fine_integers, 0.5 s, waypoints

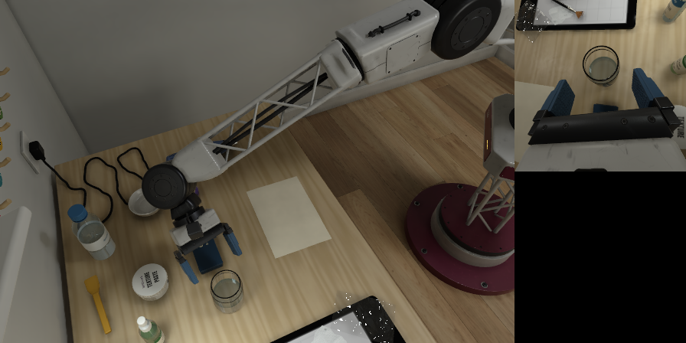R 763 877 844, -64 41 -64, 54 84 0, 94. Camera 528 1169 1570, 26 -59 -77, -93 -37 -3
76334,87692,84438,-6385,-21963,-3020,9400

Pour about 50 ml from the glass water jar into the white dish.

73156,90211,80391,-6390,-21962,-3023,9400
